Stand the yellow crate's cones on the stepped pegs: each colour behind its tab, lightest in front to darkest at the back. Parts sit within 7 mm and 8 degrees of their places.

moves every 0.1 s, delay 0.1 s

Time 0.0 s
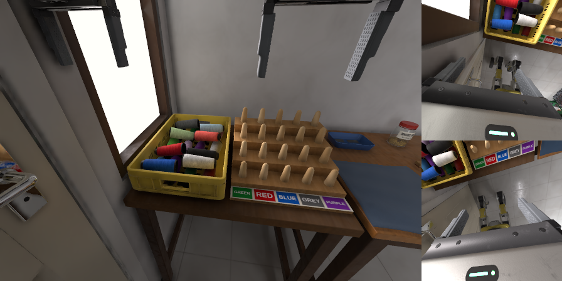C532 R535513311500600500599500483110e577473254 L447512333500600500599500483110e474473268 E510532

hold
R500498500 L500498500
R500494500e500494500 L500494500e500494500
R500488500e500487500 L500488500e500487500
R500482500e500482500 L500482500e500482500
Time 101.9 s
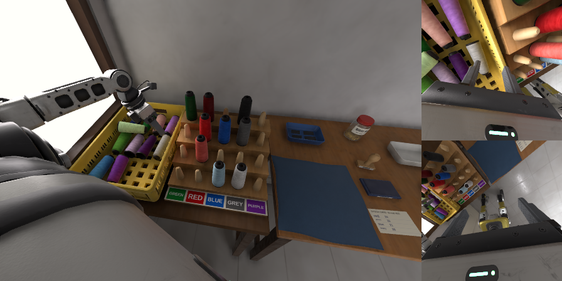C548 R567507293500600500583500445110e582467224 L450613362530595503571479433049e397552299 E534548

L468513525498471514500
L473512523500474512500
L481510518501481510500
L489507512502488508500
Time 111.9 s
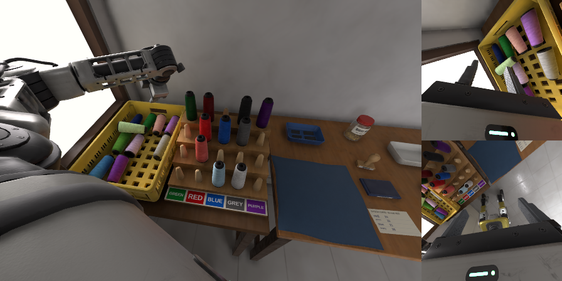C548 R567507293500600500583500445110e582467224 L441588386450575544528562427058e411543319 E534548

L461533496466508505500
L463536495467508503500
L467539495470507501500
L472540495476505500500
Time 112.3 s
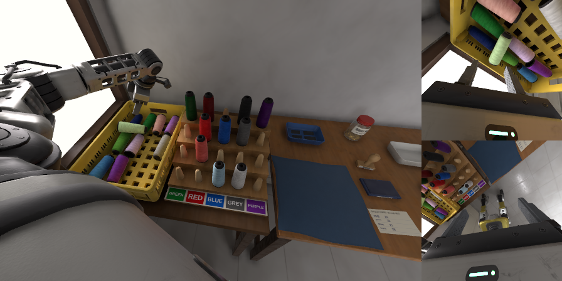C548 R567507293500600500583500445110e582467224 L424603384448585508515519403058e413545319 E534548

L480536496486503500500e513510507
L487528498494501500500
L494514500
hold
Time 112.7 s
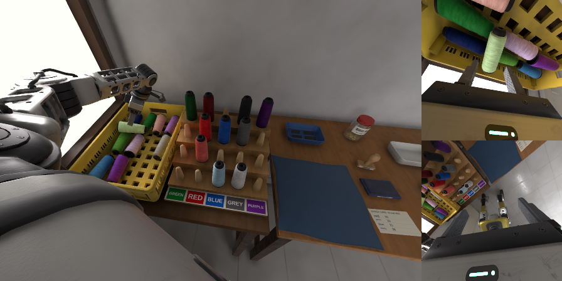C548 R567506293500600500583500445110e582467224 L416617383449586493512499401058e419549322 E534548

L500500500
hold
L500502500
L497510500500501500500
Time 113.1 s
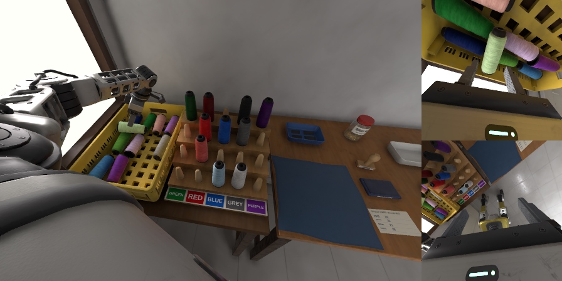C548 R567507293500600500583500445110e582467224 L416617383449586494512500401058e419550322 E534548

L494520500500502500500
L492526499
L493527499
L494522499
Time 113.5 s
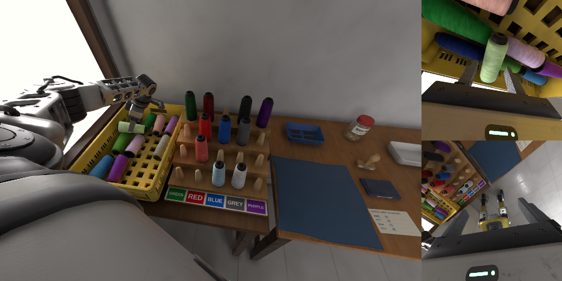C548 R567507293500600500583500445110e582467224 L413626383449586494510500401058e420553322 E534548

L496515500
L497507500
hold
hold
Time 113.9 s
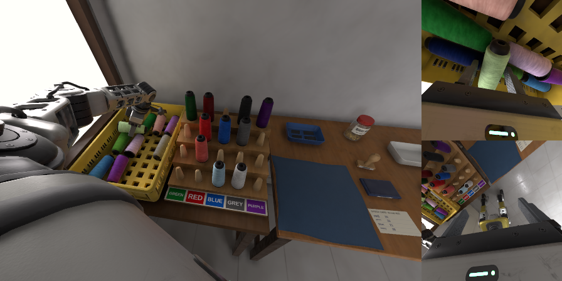C548 R567507293500600500583500445110e582467224 L412632382449586495510500401058e422556322 E534548

L500499500500500500475
hold
hold
hold
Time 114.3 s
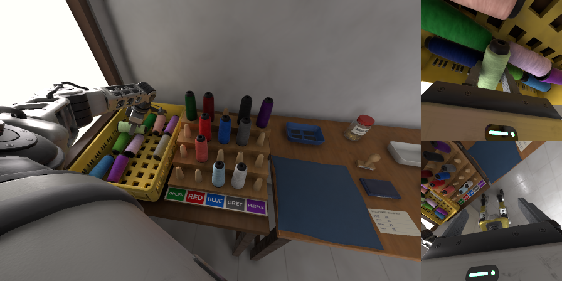C548 R567507293500600500583500445110e582467224 L412632382449586494510500401042e422556322 E534548

hold
hold
L501489500
L504477499501500500500
L515464497503499500500
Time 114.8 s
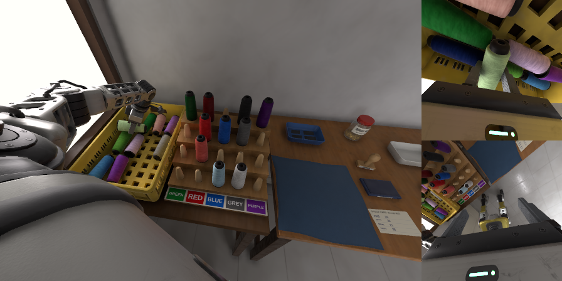C548 R567507293500600500583500445110e582467224 L412629382449586495510500401042e421555322 E534548

L527458493507499499500
L534465490516497498500
L537477488525494496500
L538485485531492493500
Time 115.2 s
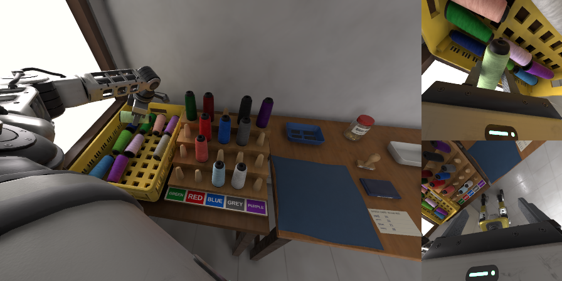C548 R567507293500600500583500445110e582467224 L424613379450586510513519403042e412547318 E534548

L537489483534491490500
L537491481534490486500
L537492479533489483500
L536493476532490481500
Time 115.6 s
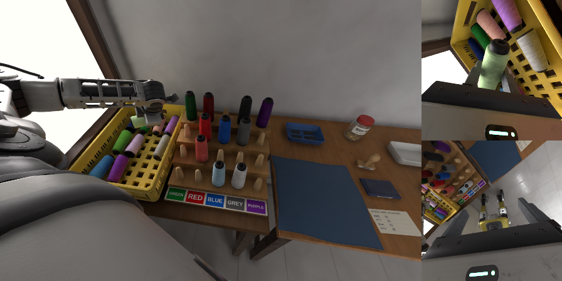C548 R567507293500600500583500445110e582467224 L441608372460579546533560427042e404542312 E534548

L535493474531491479500
L534493472530492476500
L533493471529494474500
L531494471527496473500e507521500
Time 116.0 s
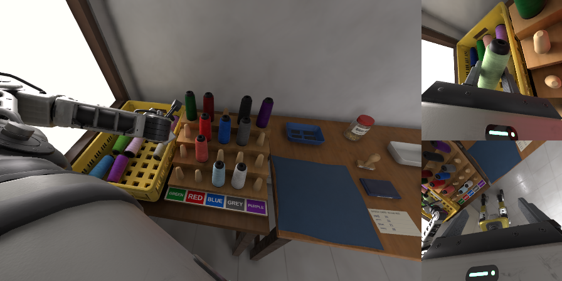C548 R567507293500600500583500445110e582467224 L456605360476561576562570464042e403544311 E534548

L528494470526496472500
L526495468523496469500
L523496466519497467500
L518498465514496467500
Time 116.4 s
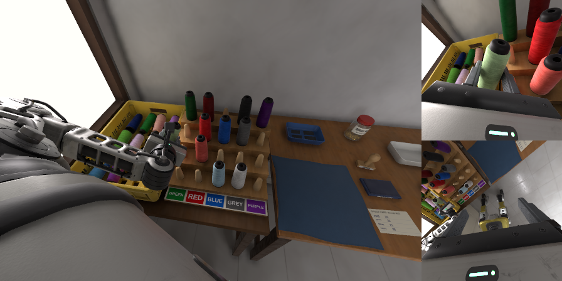C548 R567506293500600500583500445110e582467224 L468603346492536593590543491042e406555309 E534548

L514501466509494469500
L509504472505495476500
L504506480502496484500
L501505490500498492500
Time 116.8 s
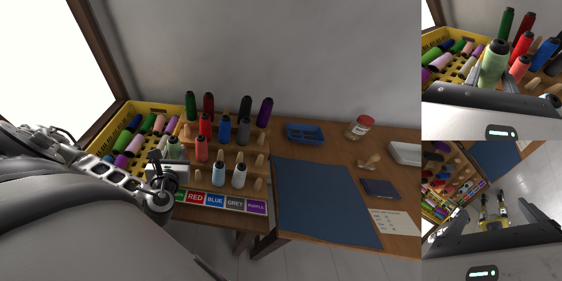C548 R567506293500600500583500445110e582467224 L473604332498527596600504501042e410568304 E534548

hold
hold
hold
L500510501e499505493
L500521501e499510488
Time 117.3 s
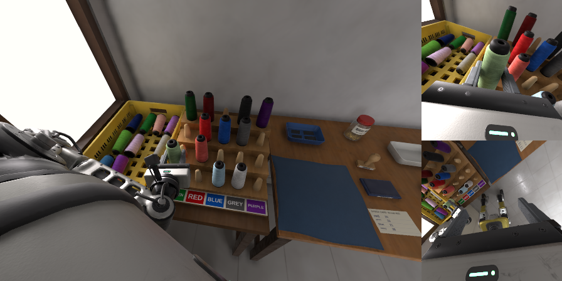C548 R567506293500600500583500445110e582467224 L474605331498527596600500502042e410570303 E534548

L500528500
L500529500
L500527500
L500523499
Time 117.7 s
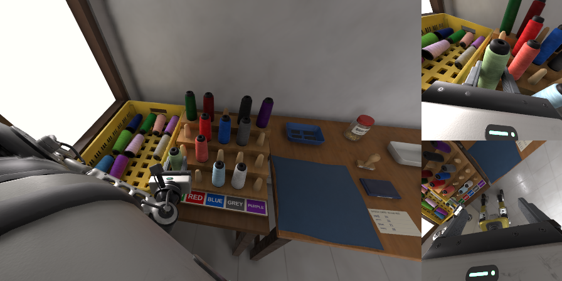C548 R567507293500600500583500445110e582467224 L474616331498527596600500502042e411575298 E534548

L500517499
L500511500500500500513
L500506500
L500502500
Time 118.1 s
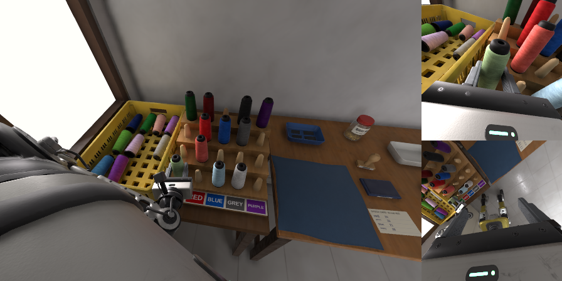C548 R567507293500600500583500445110e582467224 L473624331498527596600500502053e412578297 E534548

hold
hold
hold
L500489501
L500478502
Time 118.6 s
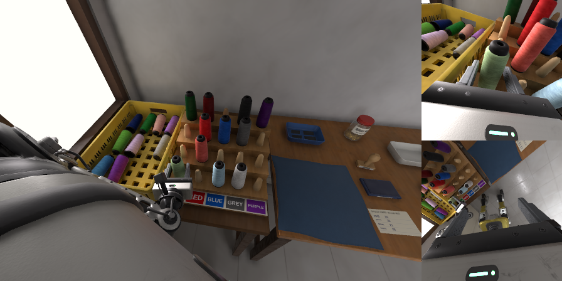C548 R567507293500600500583500445110e582467224 L473624331498527596600500502055e412578296 E534548

L499471508499500500500
L498469517497500500500
L495474527493500501500
L489482534488501502497e485456521
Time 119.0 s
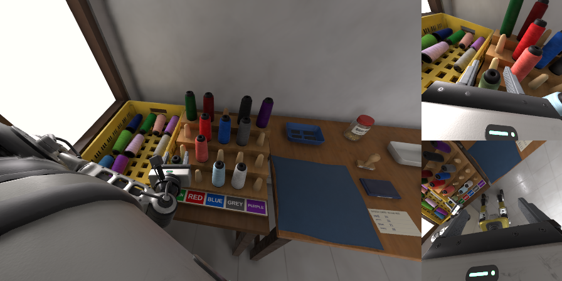C548 R567507293500600500583500445110e582467224 L473612336498531595600500502055e409572300 E534548

L481488538482503504500
L473492538477505505500
L464496537474505505500
L458499535473505505500
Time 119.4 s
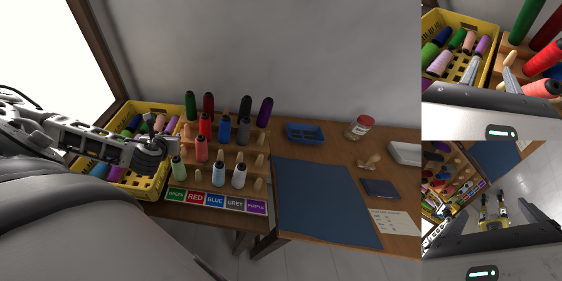C548 R567506293500600500583500445110e582467224 L463606353500556583600506496052e401546307 E534548

L457502534475505504500
L461503534478505503500
L466504533481505502497
L471505531483504501500
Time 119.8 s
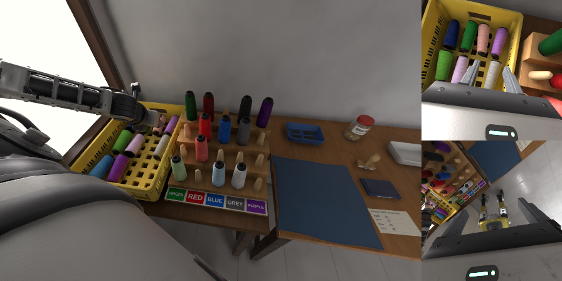C548 R567506293500600500583500445110e582467224 L445607369501581558599509485052e396521303 E534548

L473507530484503501500
L474508529484503500500
L475510530484503500500
L475511532485502500500
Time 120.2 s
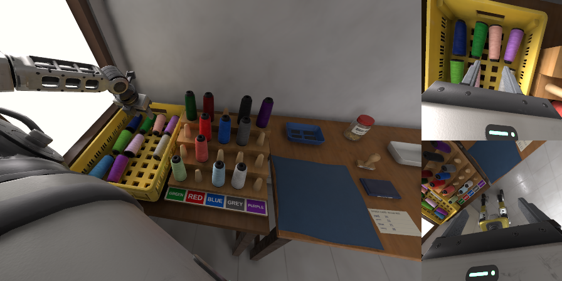C548 R567506293500600500583500445110e582467224 L433610382503593537598505479049e397526305 E534548

L477514528487501500500
L481516523490501500500
L488518516494501501500
L493517510497500501500
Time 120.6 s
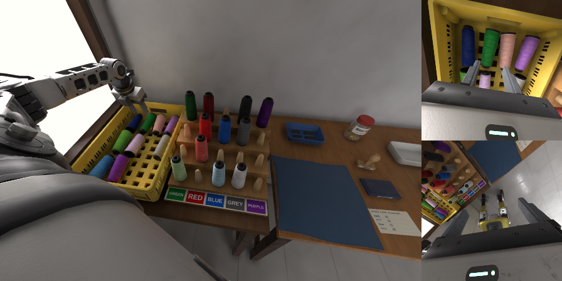C548 R567506293500600500583500445110e582467224 L424616394505598519597499477049e406547312 E534548

L496511505
hold
hold
L499500500
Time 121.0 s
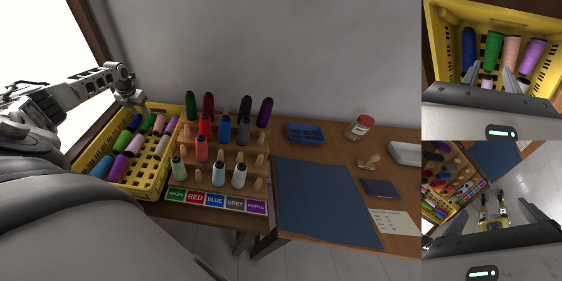C548 R567506293500600500583500445110e582467224 L423620396505598518597500477049e411552316 E534548

L499503500
L500515501
L501530502
L502538503
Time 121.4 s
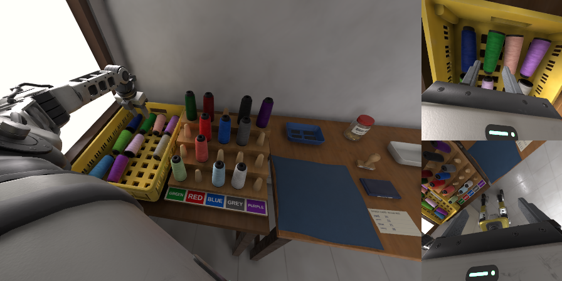C548 R567506293500600500583500445110e582467224 L423624396504598518597500477049e412554316 E534548

L501538502
L500531501
L500521501
L500511501
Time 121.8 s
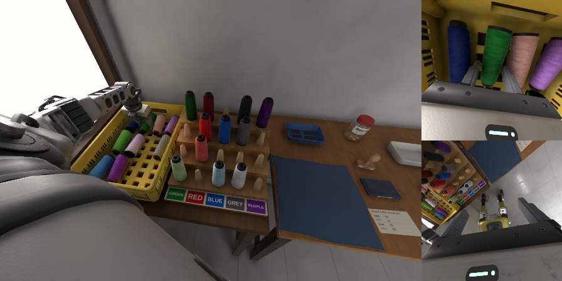C548 R567506293500600500583500445110e582467224 L423639397505598518597500477049e421561318 E534548

hold
hold
L500499500500500500483
hold
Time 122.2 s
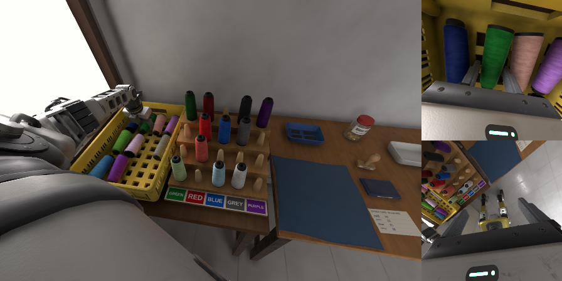C548 R567506293500600500583500445110e582467224 L423641397504598518597500477049e423563319 E534548

hold
hold
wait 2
L498493503500497499490
L496486504499493495500
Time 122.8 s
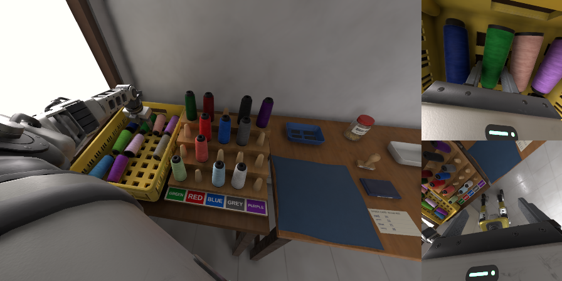C548 R567506293500600500583500445110e582467224 L423641397504598518597500478040e423563319 E534548

L500483501496486488500
L506482496494480481500
L513481493491476477500
L517479491488476475500
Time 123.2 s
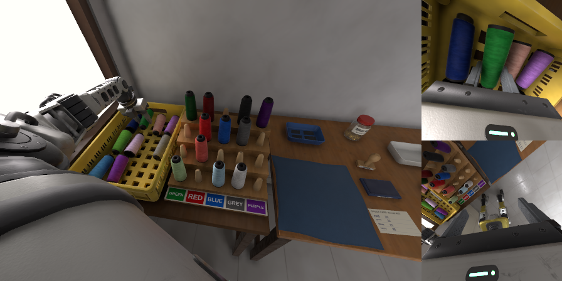C548 R567506293500600500583500445110e582467224 L424633396522597514597478503040e422560320 E534548

L522477489485477475500
L524474488483478475500
L526471487481479476500
L529469486480481477500e490499495
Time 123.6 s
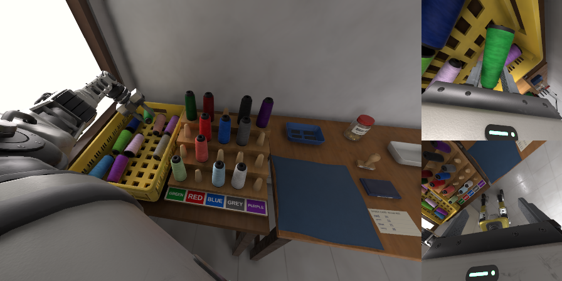C548 R567506293500600500583500445110e582467224 L434622392554584506575449543040e422558321 E534548

L531468485478483478500
L532467483476485478500
L533466482475487479500
L534465481474488480500
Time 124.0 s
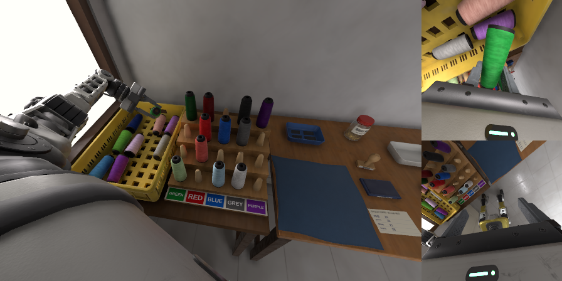C548 R567507293500600500583500445110e582467224 L448608385578562498542450576040e418559318 E534548

L534465479473490481500
L535465478473492481500e488508485
L537465476474495482500e488508484
L538466474475497484500e489509483
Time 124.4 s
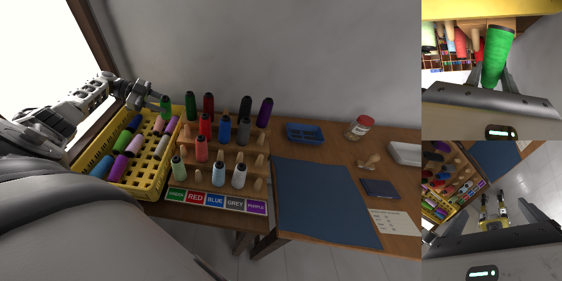C548 R567507293500600500583500445110e582467224 L463593376593535490519477595040e413563311 E534548

L538470474481498487500e490508483
L536476476487499490500
L526491481493500495500
L516504488498500498500
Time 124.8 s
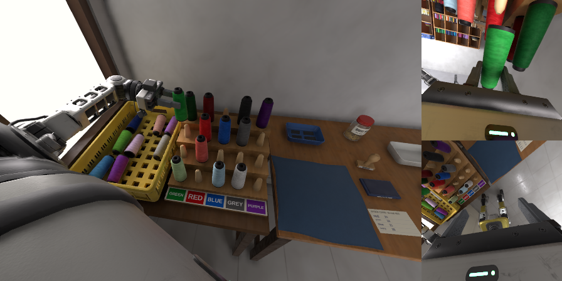C548 R567507293500600500583500445110e582467224 L479581365598515485515499599040e408567304 E534548

L508506495
hold
hold
hold
L499510500
